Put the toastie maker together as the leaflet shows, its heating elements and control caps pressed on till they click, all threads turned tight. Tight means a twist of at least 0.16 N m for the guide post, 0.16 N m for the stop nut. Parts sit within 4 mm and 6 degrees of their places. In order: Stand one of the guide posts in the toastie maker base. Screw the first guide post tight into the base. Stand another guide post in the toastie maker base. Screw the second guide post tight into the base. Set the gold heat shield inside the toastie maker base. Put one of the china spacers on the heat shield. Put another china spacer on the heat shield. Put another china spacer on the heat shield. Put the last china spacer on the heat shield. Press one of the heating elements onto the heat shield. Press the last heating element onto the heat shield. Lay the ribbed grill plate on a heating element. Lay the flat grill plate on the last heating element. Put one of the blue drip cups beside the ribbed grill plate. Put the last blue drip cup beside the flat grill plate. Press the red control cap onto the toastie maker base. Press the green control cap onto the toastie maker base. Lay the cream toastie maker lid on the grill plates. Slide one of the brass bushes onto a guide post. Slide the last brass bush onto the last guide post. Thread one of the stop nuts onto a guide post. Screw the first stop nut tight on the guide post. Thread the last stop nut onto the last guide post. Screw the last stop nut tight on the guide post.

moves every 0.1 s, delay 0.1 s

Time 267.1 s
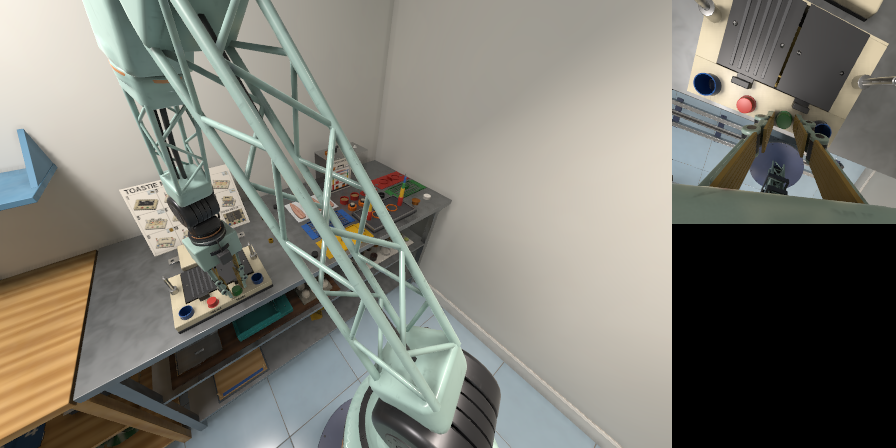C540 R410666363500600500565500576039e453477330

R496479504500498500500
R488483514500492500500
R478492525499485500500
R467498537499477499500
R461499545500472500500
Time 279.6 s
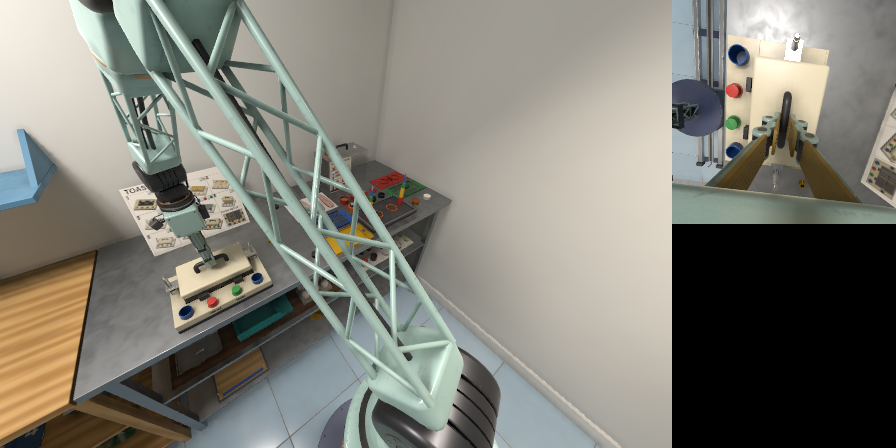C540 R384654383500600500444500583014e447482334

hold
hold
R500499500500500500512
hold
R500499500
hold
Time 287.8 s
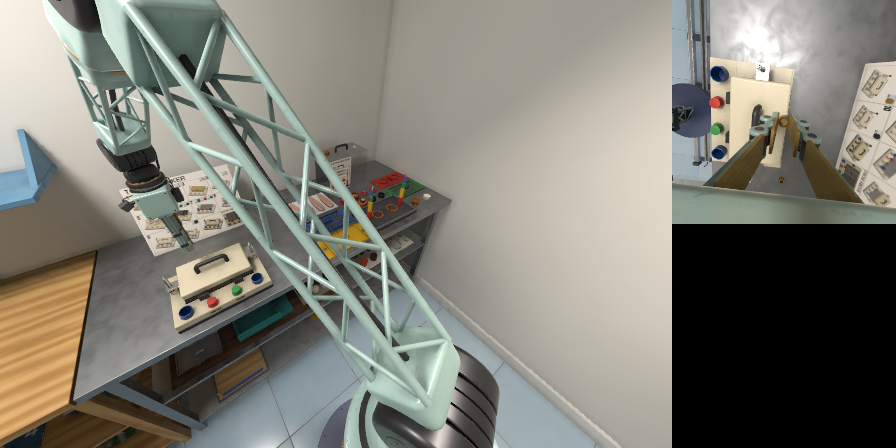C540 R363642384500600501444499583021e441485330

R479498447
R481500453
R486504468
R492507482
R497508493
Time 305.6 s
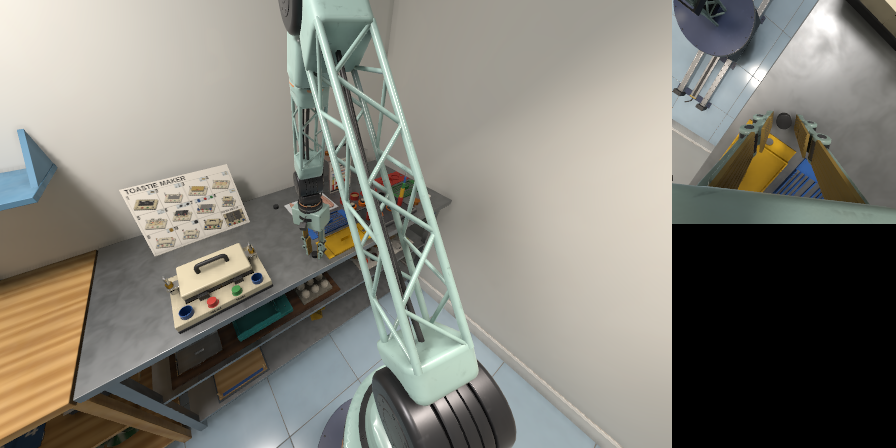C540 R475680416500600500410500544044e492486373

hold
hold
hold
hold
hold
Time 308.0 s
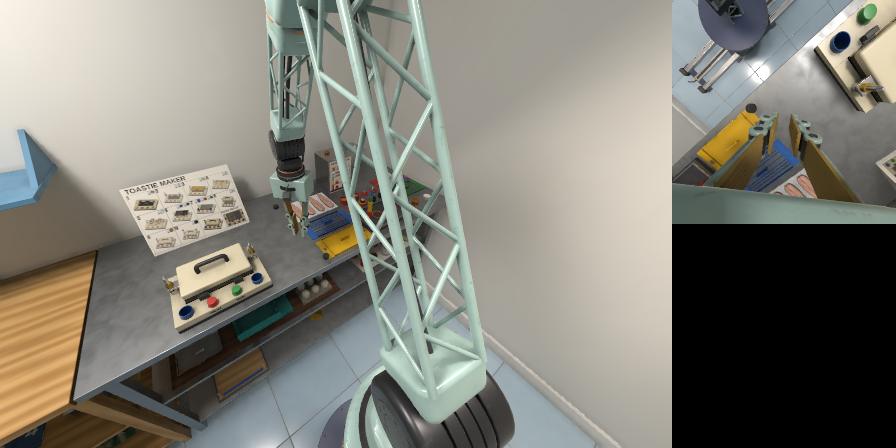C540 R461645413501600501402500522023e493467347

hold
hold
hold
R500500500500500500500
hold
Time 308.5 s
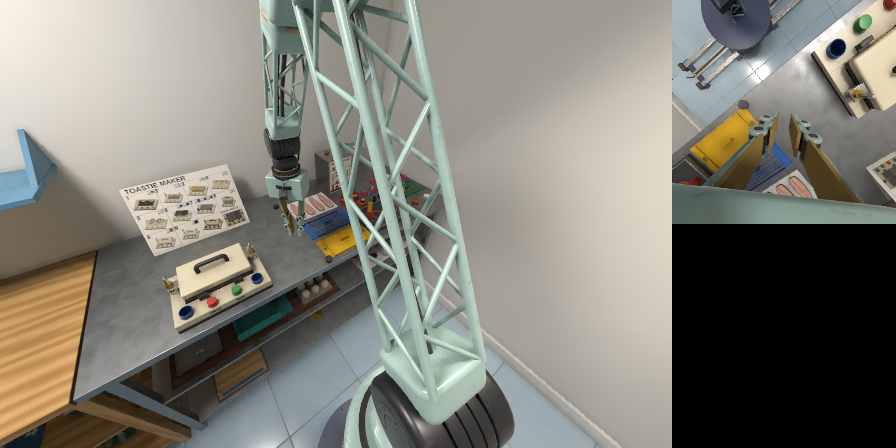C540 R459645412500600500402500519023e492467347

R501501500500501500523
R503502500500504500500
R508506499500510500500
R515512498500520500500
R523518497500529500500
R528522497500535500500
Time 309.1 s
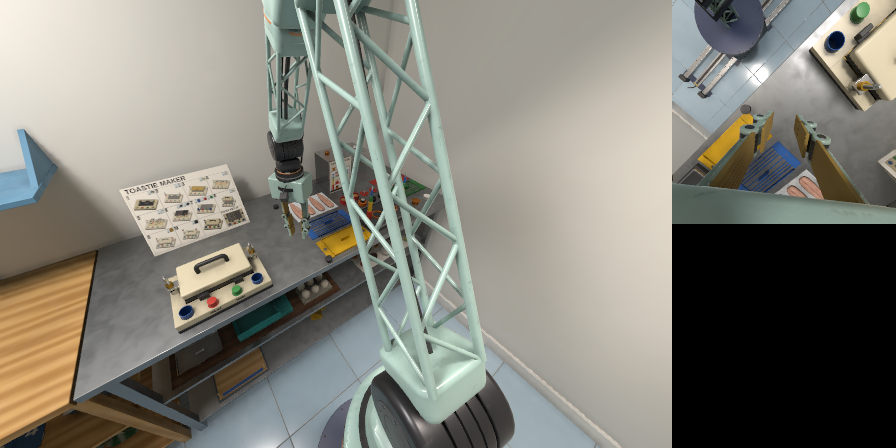C540 R462647412500600500406500534046e493468349

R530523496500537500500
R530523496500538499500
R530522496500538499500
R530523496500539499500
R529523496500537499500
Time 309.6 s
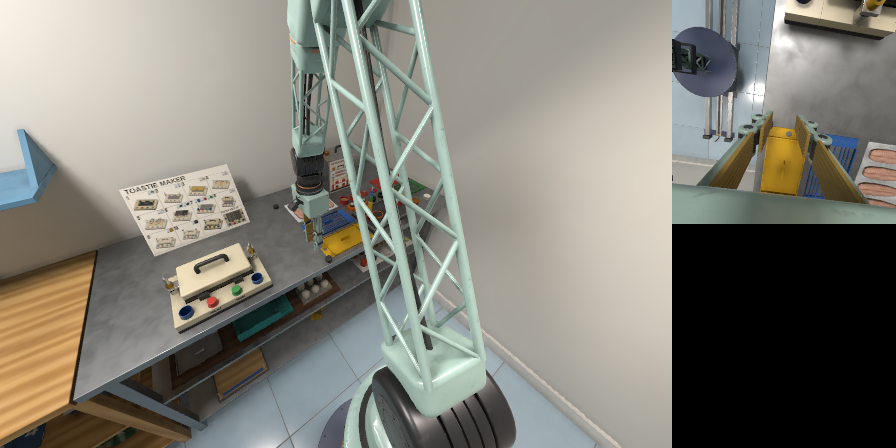C540 R478659410500600500448500586046e499471357

R527520497500534499500
R523518497500528499500
R515516498500519499500
R507513499500510499500
R502508499
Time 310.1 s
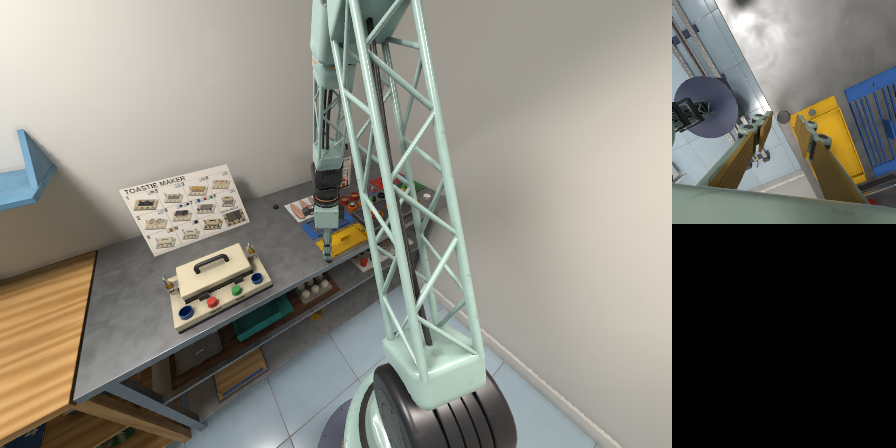C540 R490670408499600500502500600046e504476365

R500505500
hold
R500501500
hold
hold
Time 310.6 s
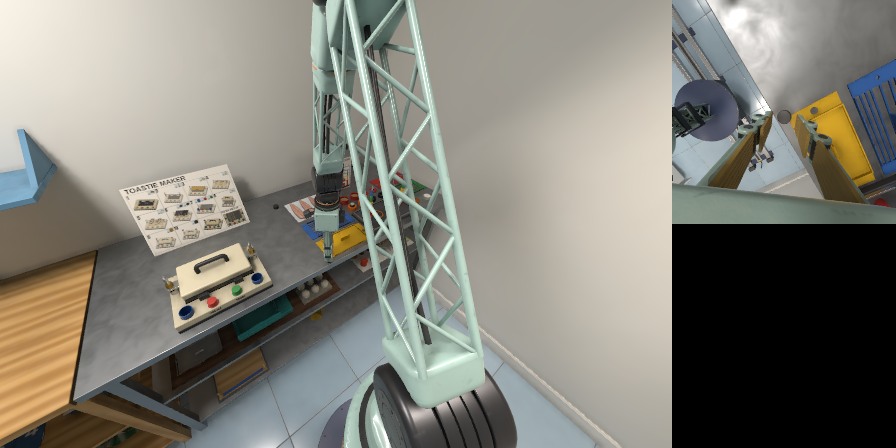C540 R491672408500600500505500600046e503478367

hold
R500502501500504500494
R500504501500508500500
R500506501500508500500
R500507500501505500500
R500510500
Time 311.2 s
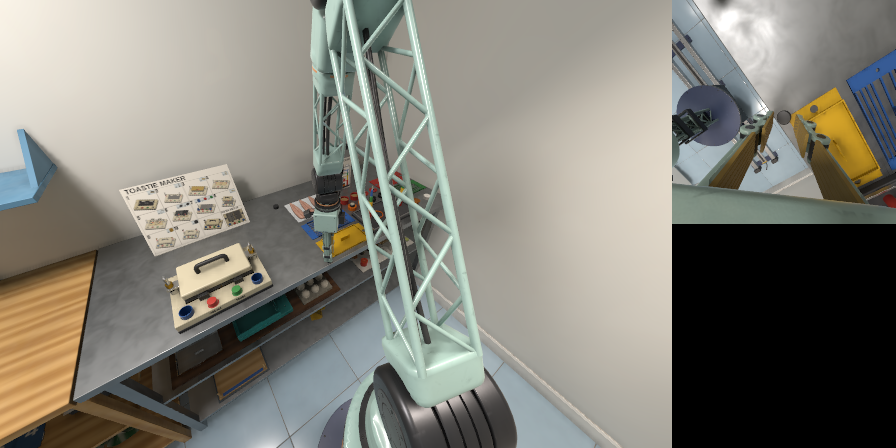C540 R491674408500600499513500599040e503479368

R499512500500501500500
R500510500
R500506500
R500502500
hold
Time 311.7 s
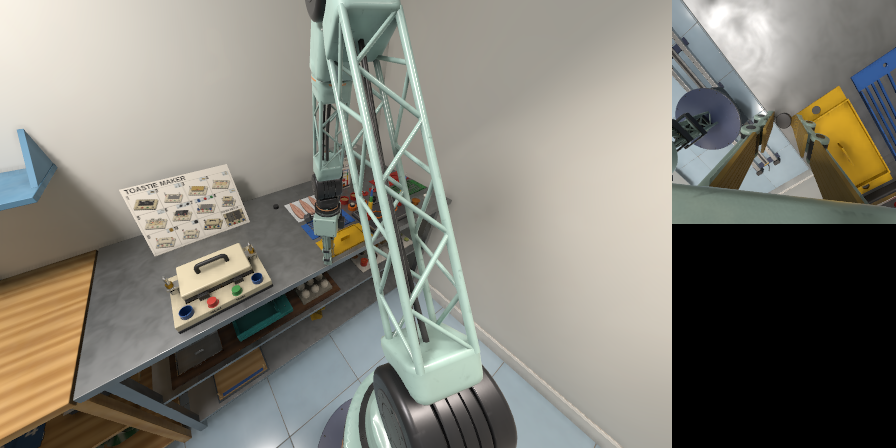C540 R491679408500600500516500599040e501482372

hold
R500500500500500500484
hold
hold
hold
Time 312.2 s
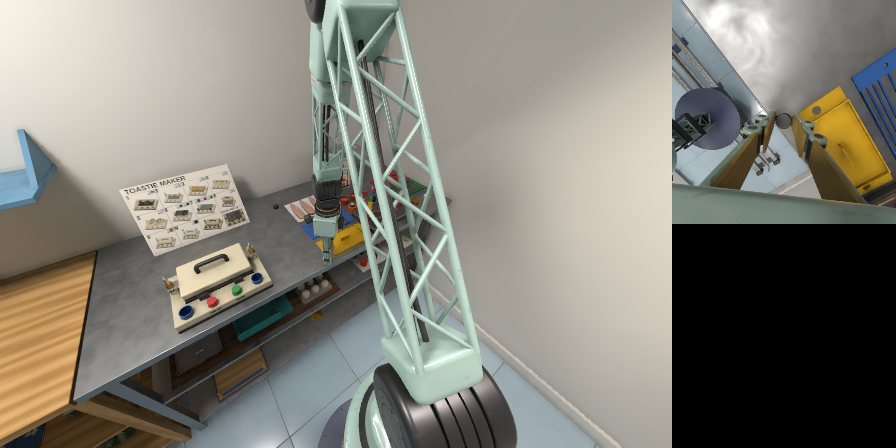C540 R491679408500600500516500599031e501483372

hold
hold
R500501500500500500494
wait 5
R500498500
R500493500
R500481500
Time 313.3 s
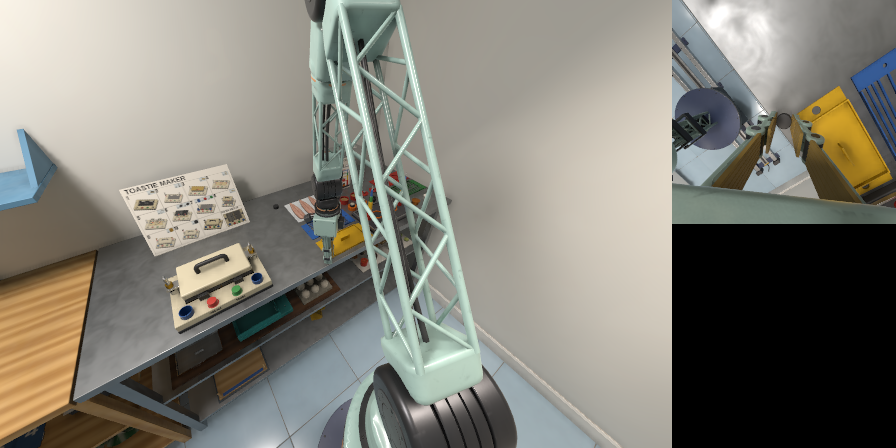C540 R491678408500600500516500599029e501482372

R500469500
R497461499500497500500
R492457499500493500500
R481455499499484499500
R470455498499475499500
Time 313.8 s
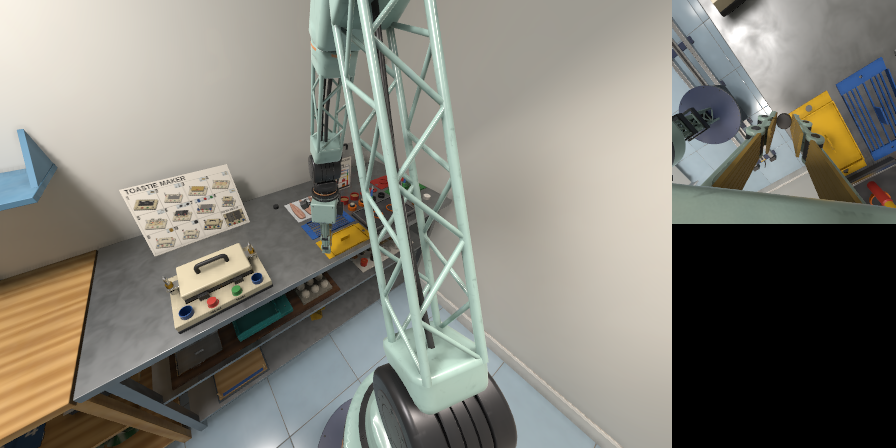C540 R488660408500600501508499600029e504471359

R460461497499467500500
R456468496499463500500
R454480497499462501500
R453490496499461501500
R453497496499461502500
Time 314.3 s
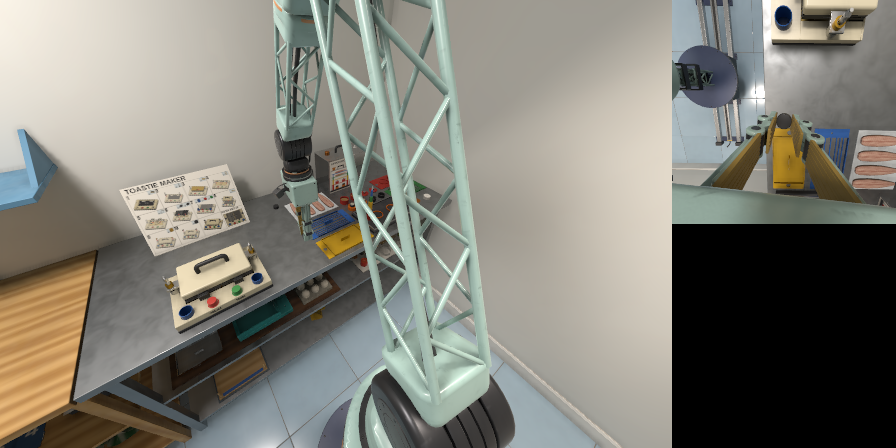C540 R467643407502600501449500586029e498464343

R453499497499461502500
R453499496499462502500
R453499496500462502500
R453499496500461501500
R454499496499461501500
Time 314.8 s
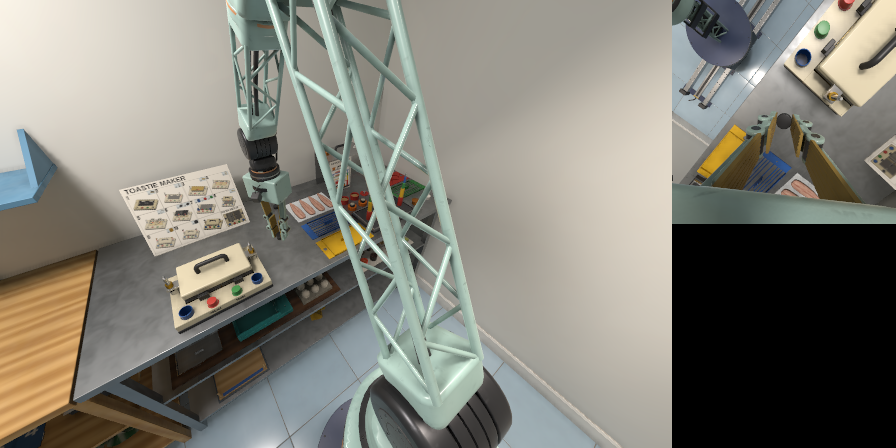C540 R443642405501600501405501532029e485466341

R453500497499461502500
R454500496499462502500
R457499496500465502500
R462500497500469502500
R474504498500478502500
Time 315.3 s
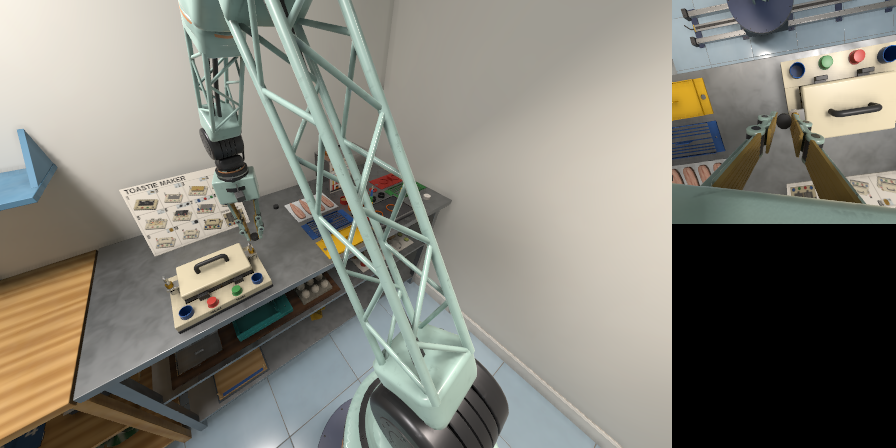C540 R420641403501600500406501466029e473471340

R486508499500488502500
R495508500500495502500
R499506500
R500504500
R500502499
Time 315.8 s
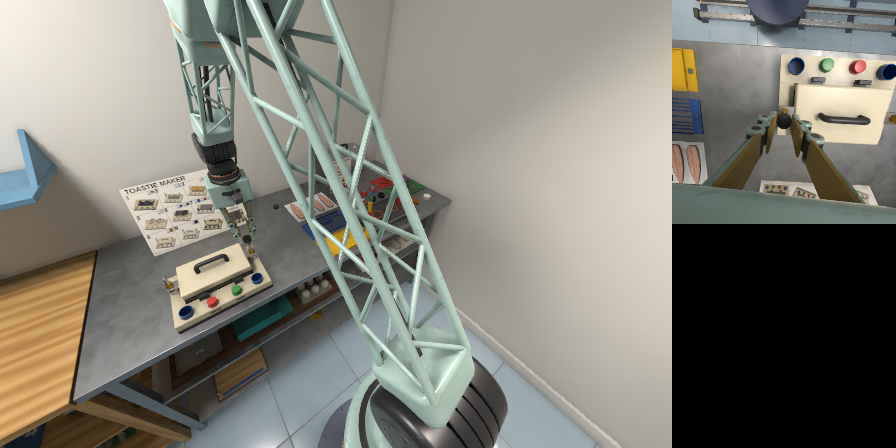C540 R414644403499600500413500451029e468474341

hold
hold
hold
R500501501
R500502501500500499500
R499504501
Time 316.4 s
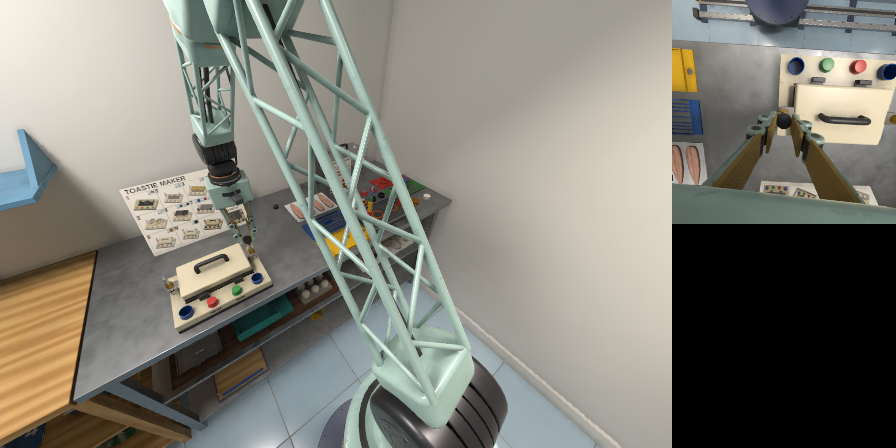C540 R414645403500600500413500451029e468474342

R499505500
R500505500
R501505500
R500505500
R500505500
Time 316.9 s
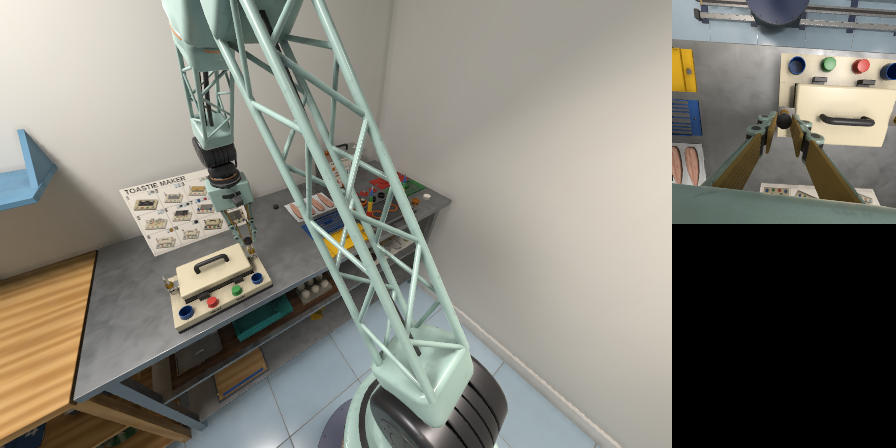C540 R414647403500600500413500451029e467475343

hold
hold
R500501500500517500500
R500501500500534500500
R500501500500541501500
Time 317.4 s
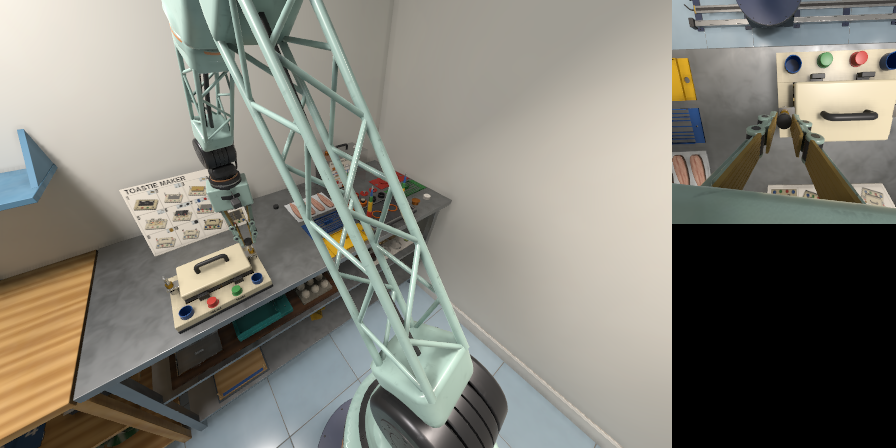C540 R414647403501600501406501465028e466475343

R500501500500542501500
R500501500500542500500
R499501500500542500500
R499501500500542500500
R500501500501542500500
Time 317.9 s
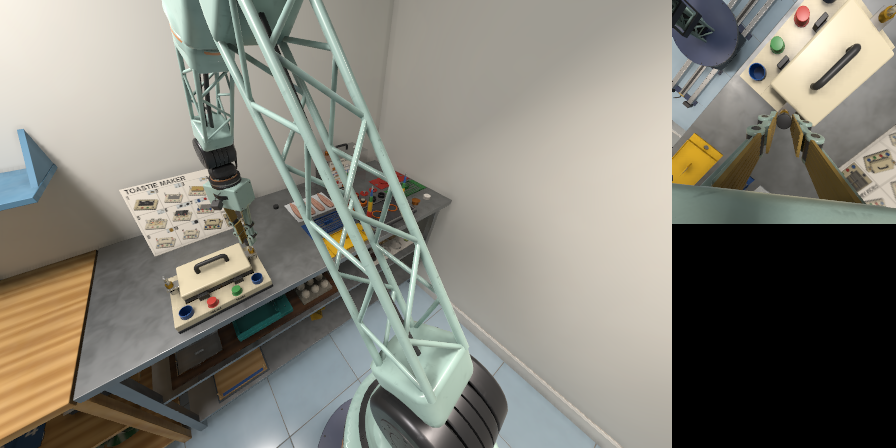C540 R414647403501600500412500547028e466476343

R500501500501542500500
R500501500500542500500
R500502500500542501500
R500502500500542500500
R500501500501542500500
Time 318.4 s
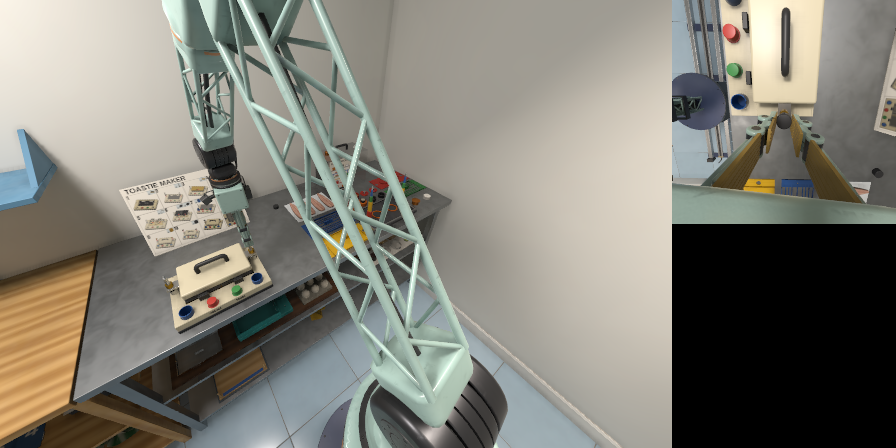C540 R414647403501600500469500595028e466476343

R499501500500542500500
R500501500500542500500
R500501500500541500500
R500501500501541500500
R500501500501542500500
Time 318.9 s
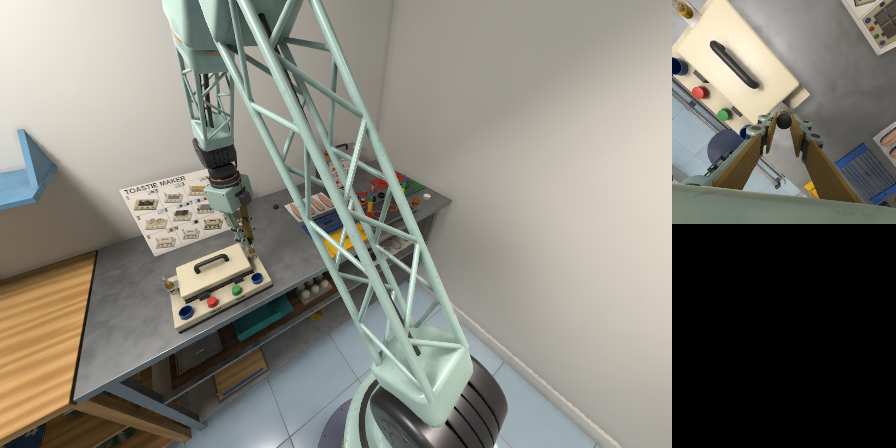C540 R414647403501600500536500593028e466476343

R500501500500542500500
R500502500500542500500
R500502500500542500500
R500502500500542500500
R500502500500542500500
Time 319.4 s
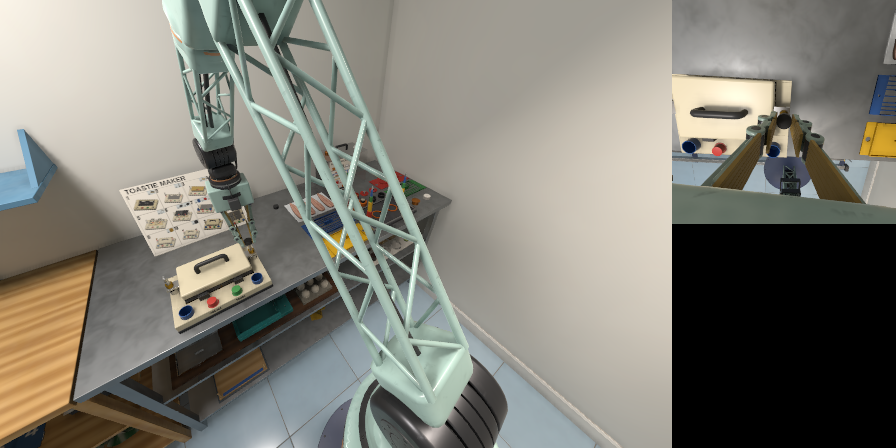C540 R414647403500600500594500535028e466476343

R500502500500542500500
R500501500500542500500
R500501500500542500500
R500501500500542500500
R500501500500542500500
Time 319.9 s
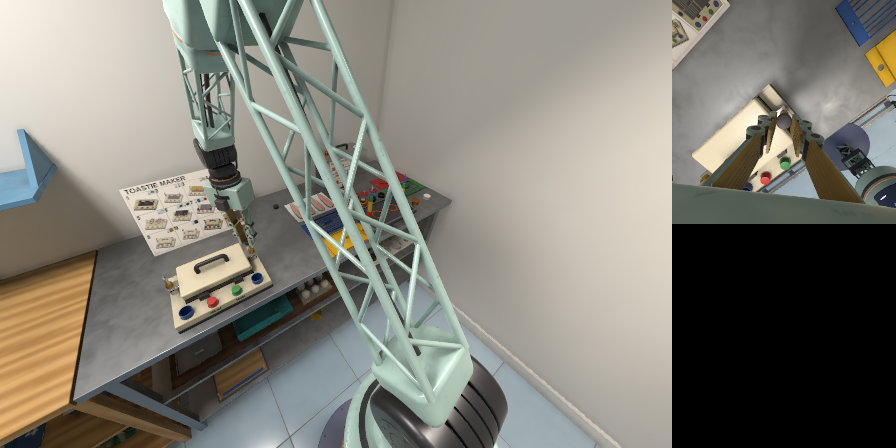C540 R414647403500600500595500468028e466476343

R500501500500542499500
R500501500500542499500
R500501500500541500500
R500501500500541500500
R500501500500541500500
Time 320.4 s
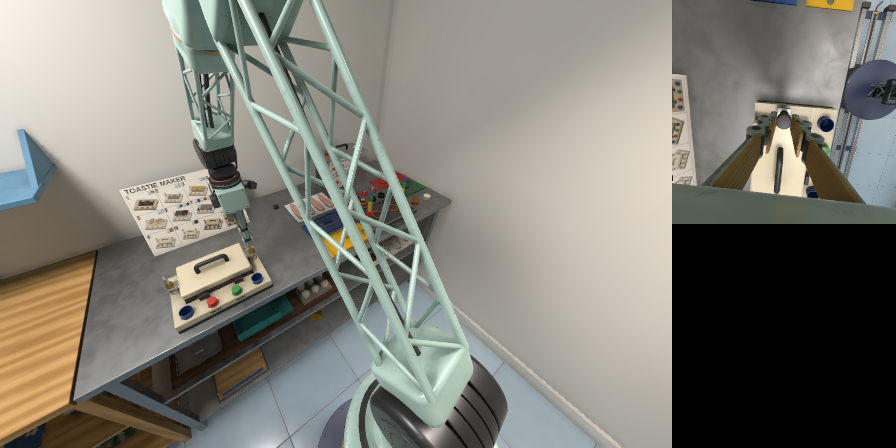C540 R414648403500600500546500411028e466476343

R500501500500542500500
R501501500500542500500
R500501500500542500500
R500501500500541500500
R500501500500539500510
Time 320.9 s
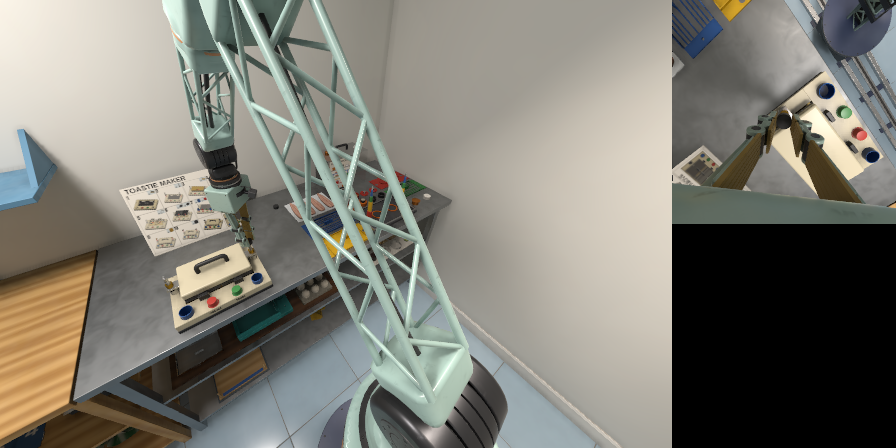C540 R414648403500600500471500404028e466476343

R500501500500528500508
R500501500500514500500
R500500500500505500500
hold
R500500500
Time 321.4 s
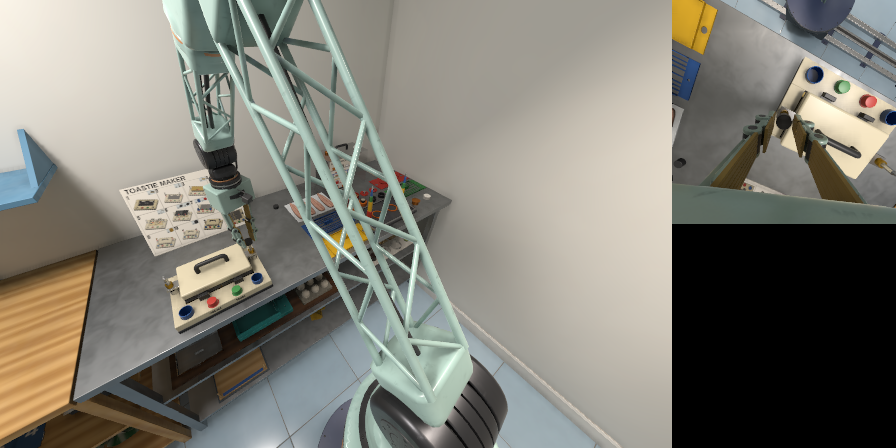C540 R414648403500600500440500420036e466476344

hold
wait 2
R500500500500483500500
R500500500500466500500
R500500500500459500500
R500500500500458500500
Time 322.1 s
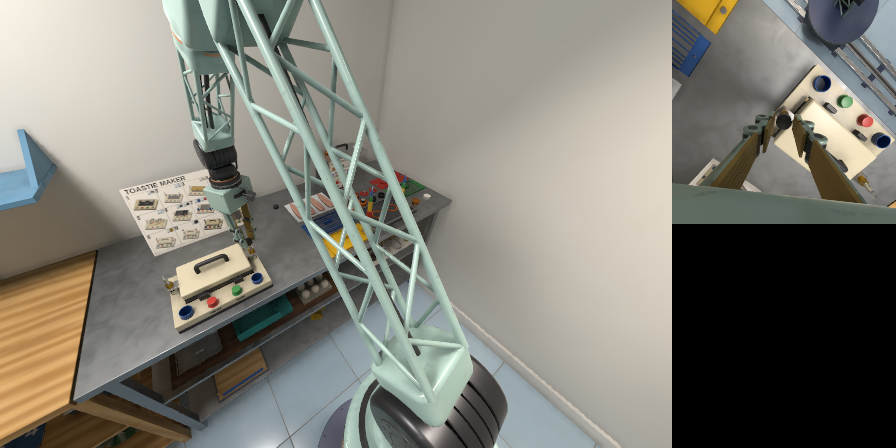C540 R414648403500600500476500403036e466476344

R500500500499458500500
R500500500499458500500
R500500500500459500500
R500500499500459500500
R500499500500459500500
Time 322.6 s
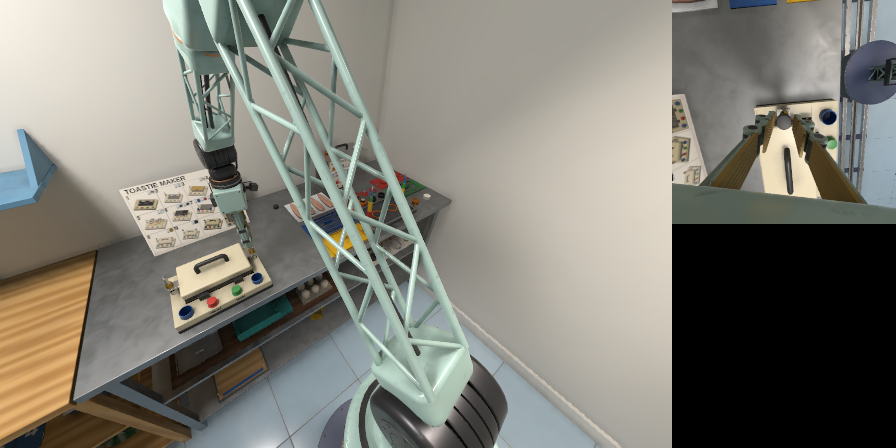C540 R414648403500600500550500413036e466476344

R500500501500459500500
R500500500499459500500
R500500500499459500500
R500500500500458500500
R501500499500458500500
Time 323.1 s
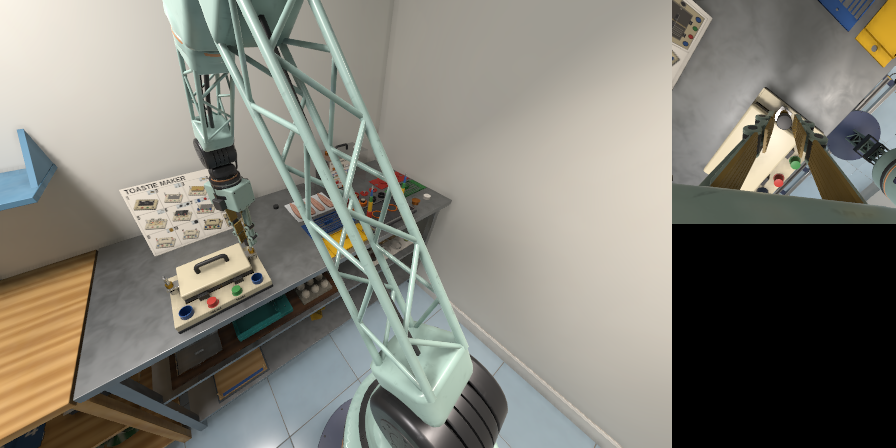C540 R414648403501600499594499465036e466476344

R500500499500459500500
R500500500500459500500
R500499500500459500500
R500500500500459500500
R500500500500459500500
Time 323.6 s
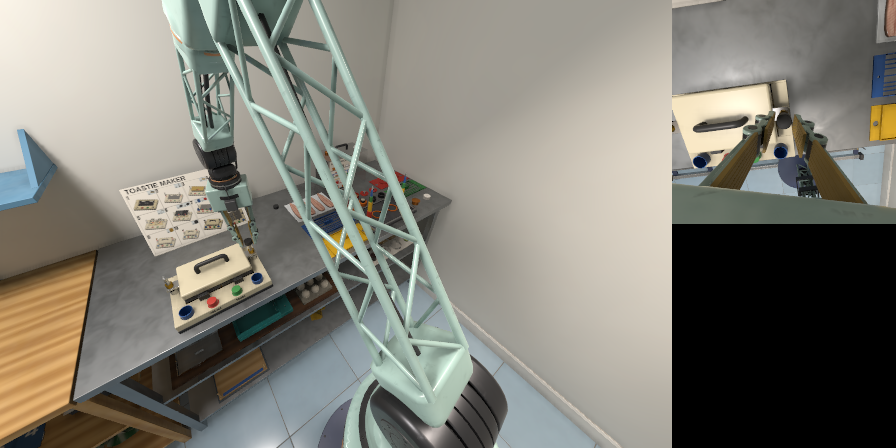C540 R414648403501600500592499539036e466476343

R500500500500458500500
R500500501500458500500
R500500501500459500500
R500500500500459500500
R500500500500459500500
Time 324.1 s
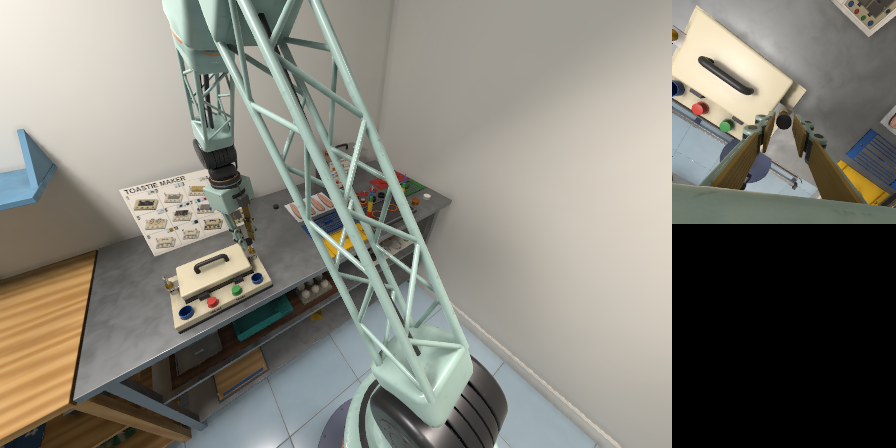C540 R414648403500600500539500592036e466476343

R500500500500459499500
R500500500500459499500
R500500500500458500500
R500500500499458500500
R500499500499459500500
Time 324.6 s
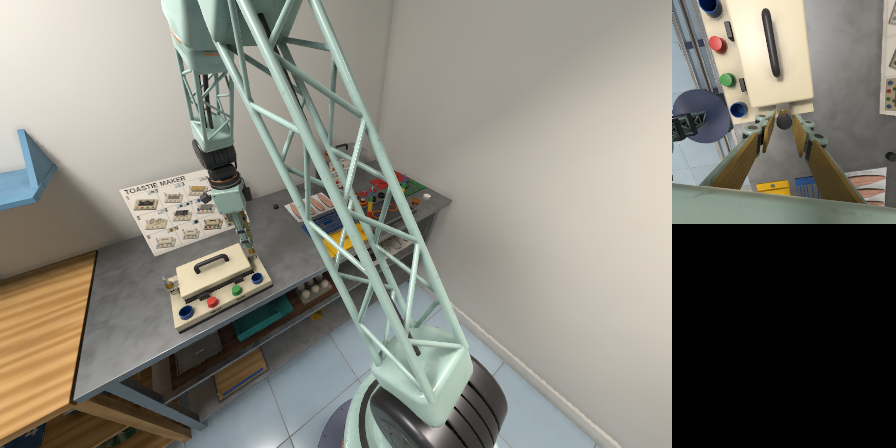C540 R414648403501600501464500593036e466476343

R500500500500459500500
R500500500500459500500
R500500500500459500500
R500500500500459500500
R500499499500459500500
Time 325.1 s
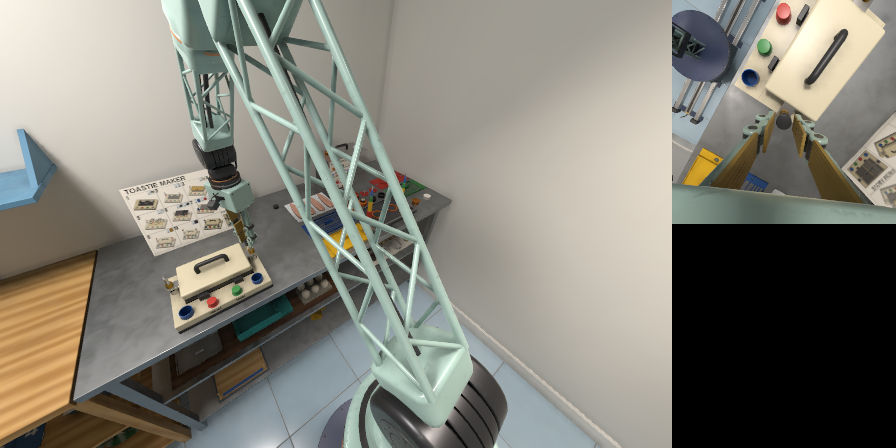C540 R414648403501600500407500536036e466476343

R500500500500459500500
R500500500500459500500
R500500500499459500500
R500500500499461500488
R500500501500472500500
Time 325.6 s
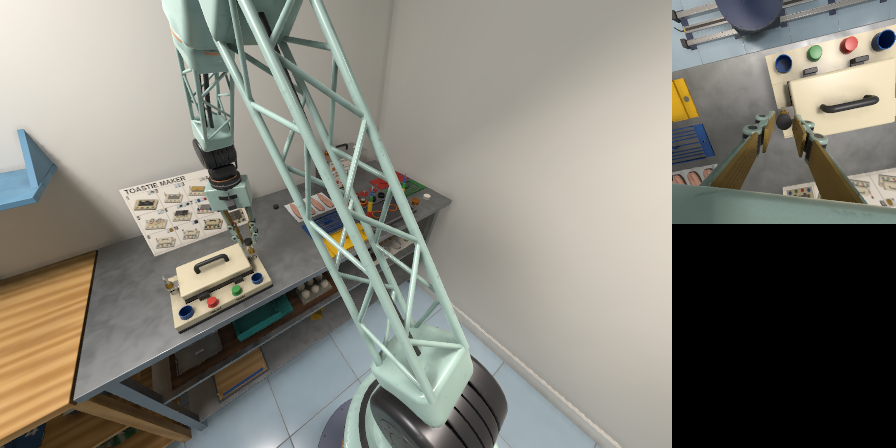C540 R414647403500600500405500469036e466476343

R500500500500486500500
R500500500500495500500
R500500500
hold
R500500500500501500494
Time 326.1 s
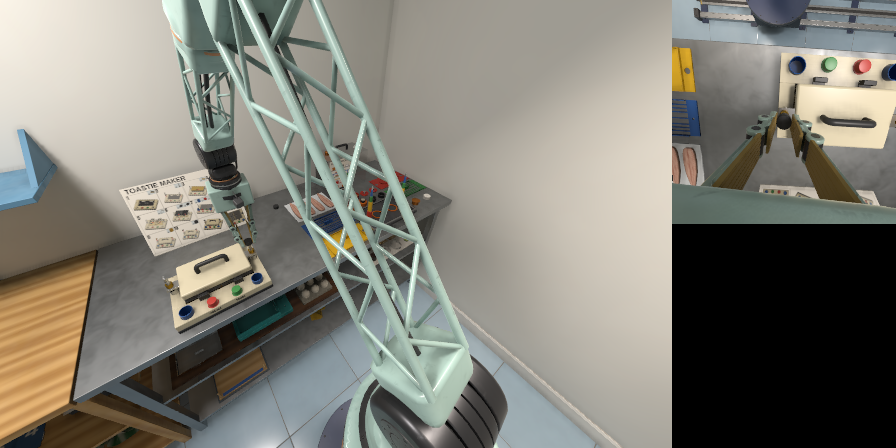C540 R414648403500600500413501450028e466476343

hold
hold
R500500500500517500500
R500500500500534500500
R500500500500541500500
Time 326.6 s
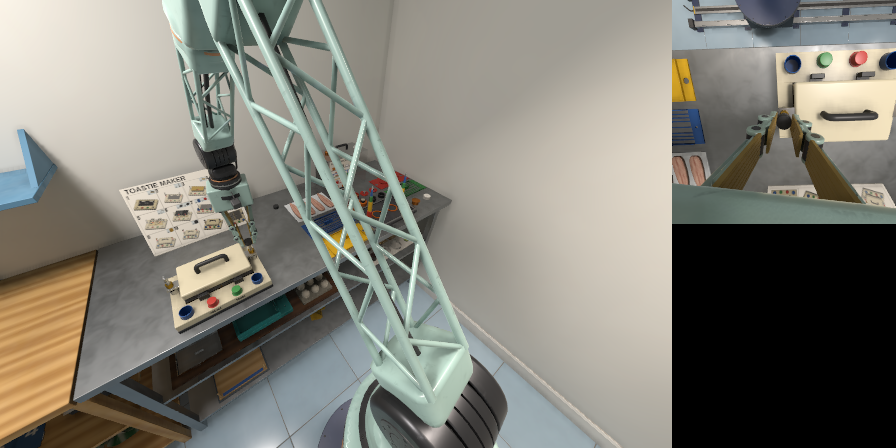C540 R414648403500600500406501466028e466476343

R500500500500541500500
R500500500501541500500
R500500500501541500500
R500500500500541500500
R500500500500541500500
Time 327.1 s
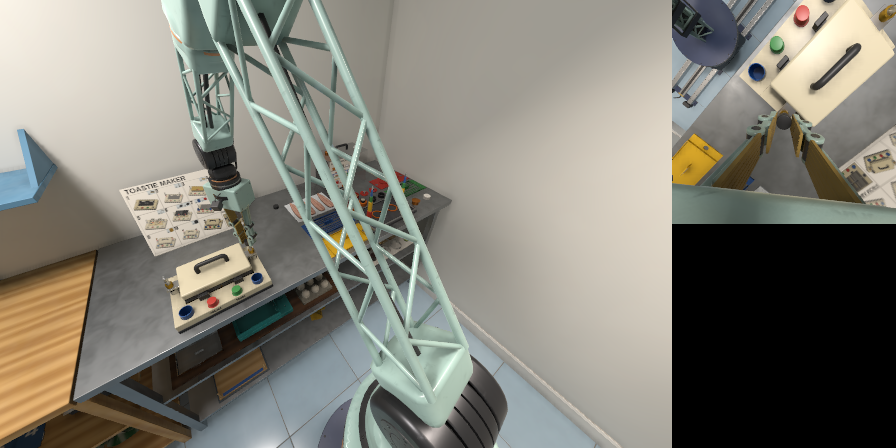C540 R414648403501600500408500540028e466476343

R500500500500542500500
R500500500501542500500
R500500500501541500500
R500500500501541500500
R500500500500541500500
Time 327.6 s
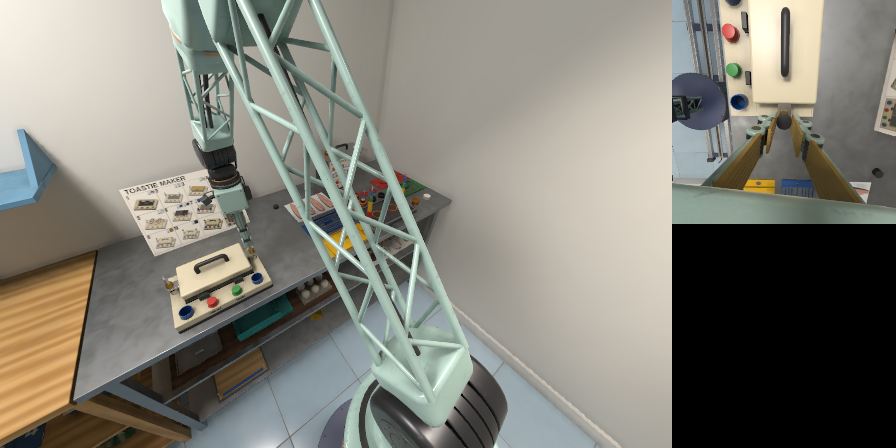C540 R414648403501600500462500592028e466476343

R501500500500542500500
R501500500501542500500
R501500499501541500500
R500500499500541500500
R500500499500541500500
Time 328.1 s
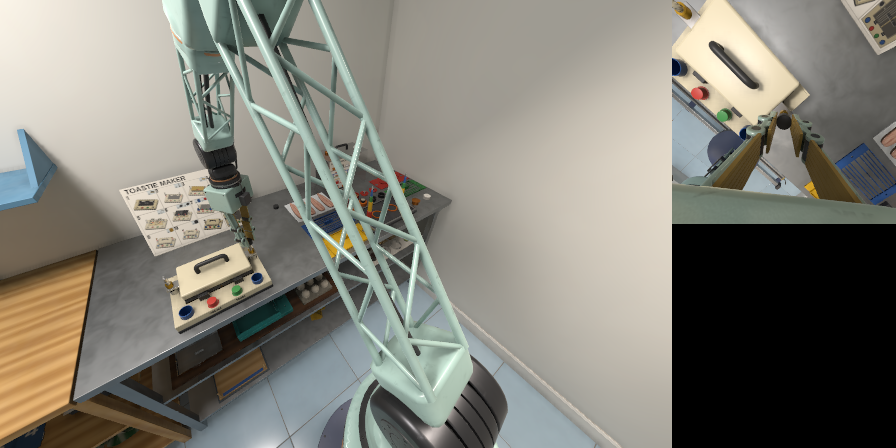C540 R414648403501600500536500593028e466476343

R500500499501541499500
R501500499501541499500
R501500499500542500500
R501500499500542500500
R500500499500541499500
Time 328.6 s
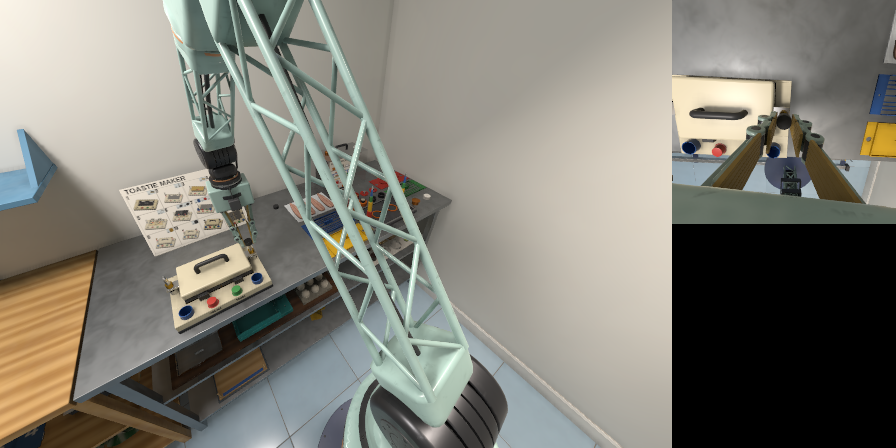C540 R414648403500600500591500542028e466476344

R500500499500541499500
R500500499500541500500
R500500499500541500500
R500500499500541500500
R500500499500542500500
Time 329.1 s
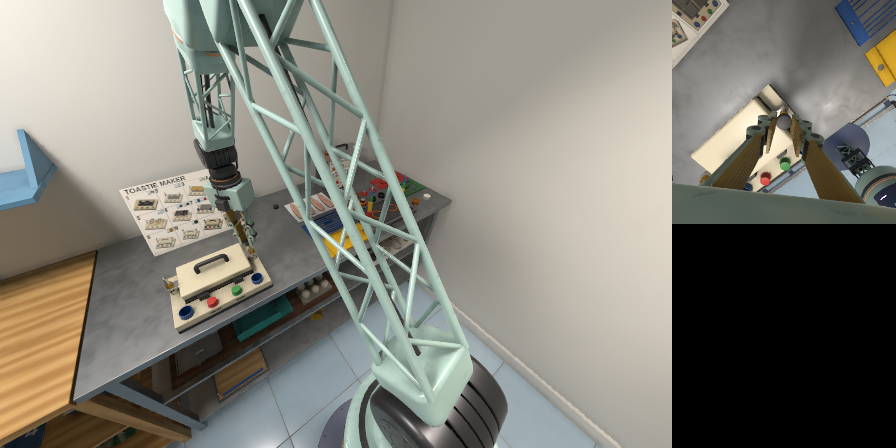C540 R414648403500600500595500468028e466476344

R500500499500542500500
R500500499500541500500
R500500499500541500500
R500500499500541500500
R500500499500541500500
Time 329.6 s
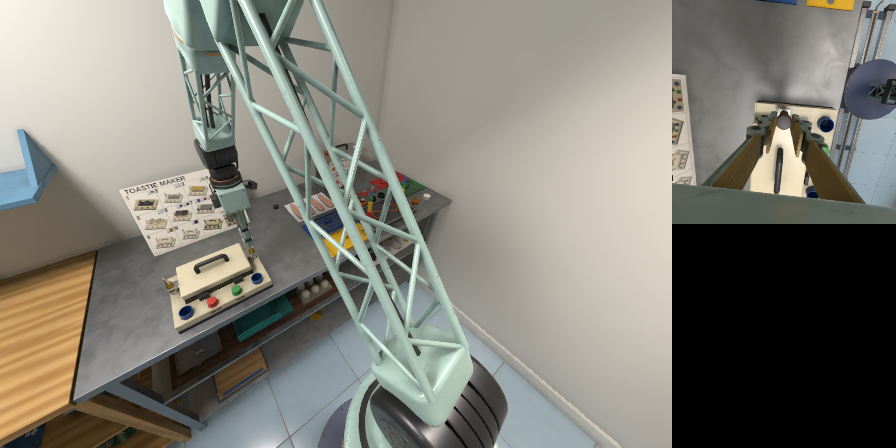C540 R414648403500600500546500411028e466476344

R500500499500542500500
R500500499500542500500
R500500499500541500500
R500500500500541500500
R500500500500539500510
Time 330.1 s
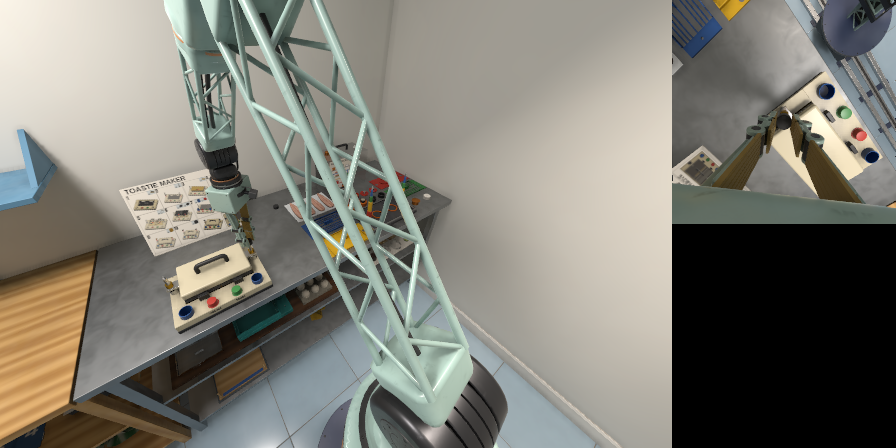C540 R414648403500600500472500404028e467476344

R500500500500527499508
R500500499500514499500
R499500500500505500500
hold
hold
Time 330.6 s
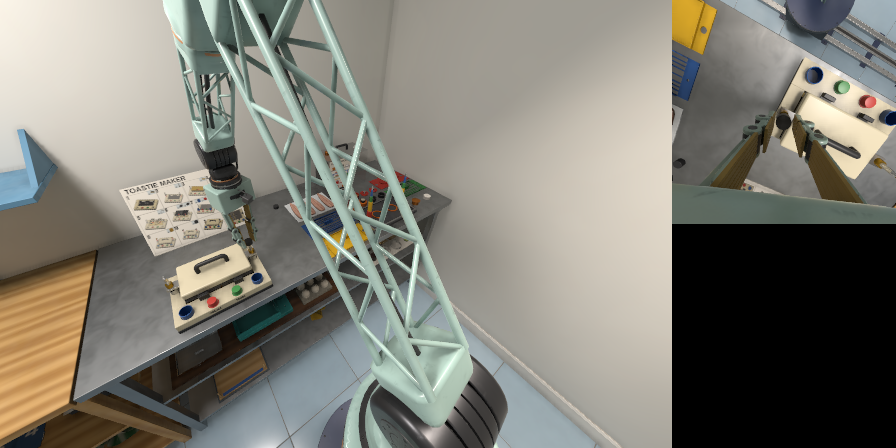C540 R414648403500600500440500420036e466476344

hold
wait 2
R500500500500483500500
R500500500500466500500
R500500500500459500500
R500500500500459500500
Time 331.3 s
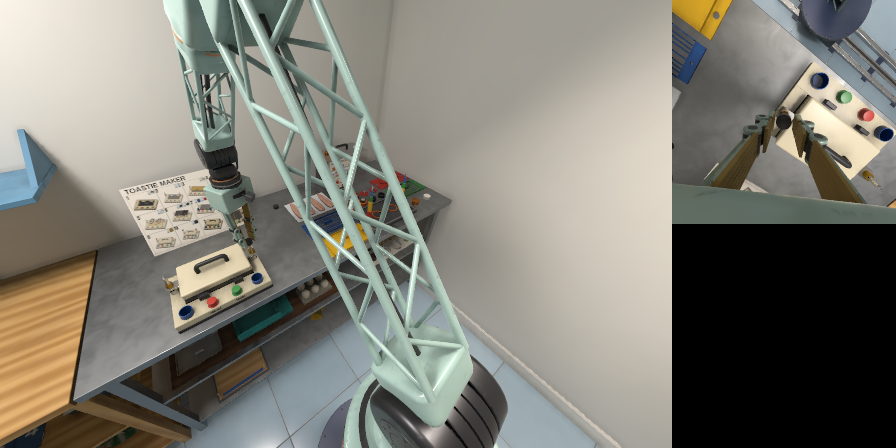C540 R414648403500600500462500408036e466476344

R500500500500459500500
R500500500500458500500
R500500500500458500500
R500500500500459500500
R500500500500459500500
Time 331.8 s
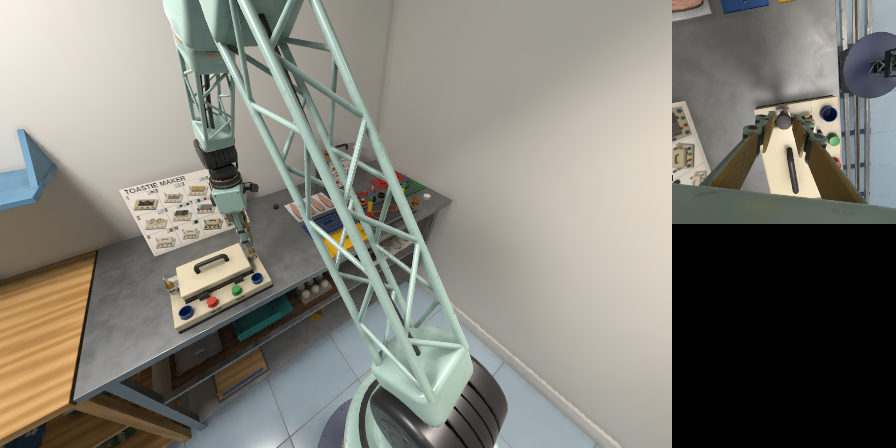C540 R414648403500600500537500407036e466476344

R500500500500459500500
R500500500499459500500
R500500500499459500500
R500500500500459500500
R500500499500459500500
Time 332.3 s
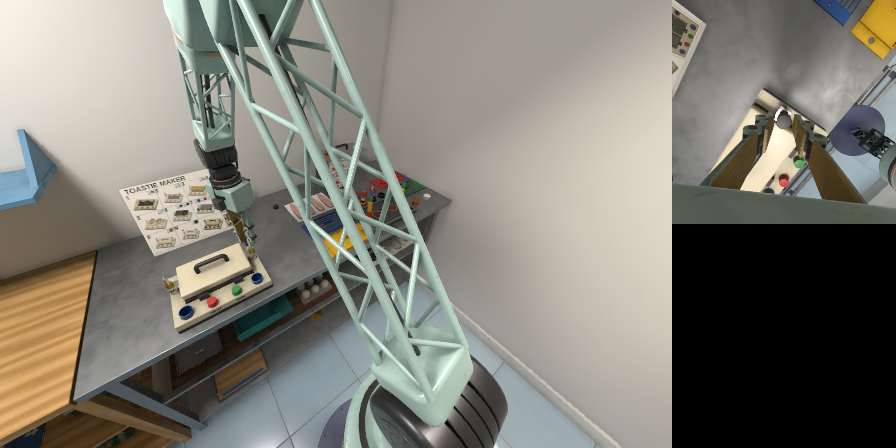C540 R414648403500600499594500465036e466476344

R500500500500459500500
R500500501500458500500
R500499500500458500500
R500499499500459500500
R500500500500459500500
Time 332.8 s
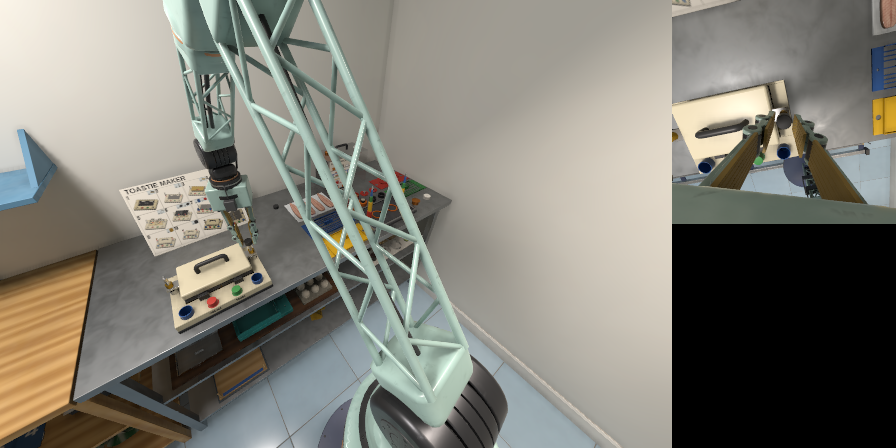C540 R414648403500600500595500533036e466476344

R500500500500459500500
R500500500500459500500
R500500500500459500500
R500500500500458500500
R500500500500459500500
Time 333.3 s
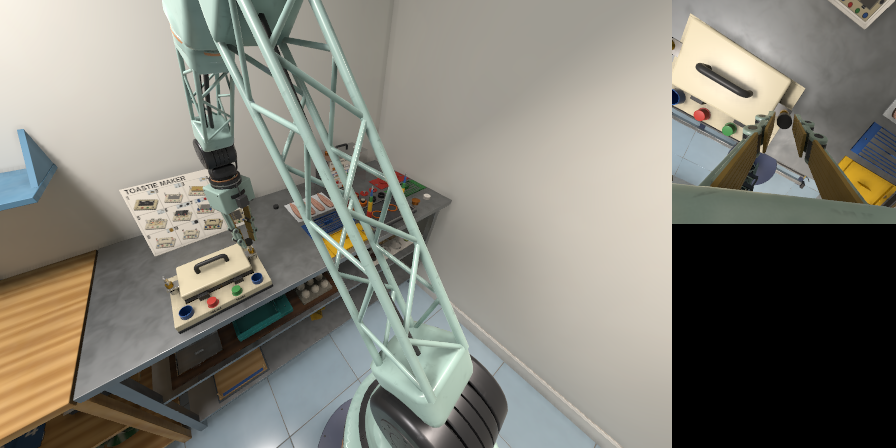C540 R414648403500600500546500589036e466476343

R500500500500459500500
R500500500500459500500
R500500500500459500500
R500500500500459500500
R500500500500459500500
